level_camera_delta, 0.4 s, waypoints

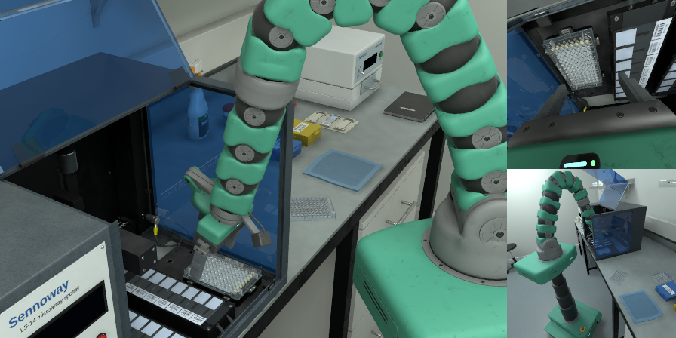R -70 711 942, -24 95 21, -54 5 -84, 94. Camera 800, 0 49 87, 100 -1 0

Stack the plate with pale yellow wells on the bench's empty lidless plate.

R512527521500500500500
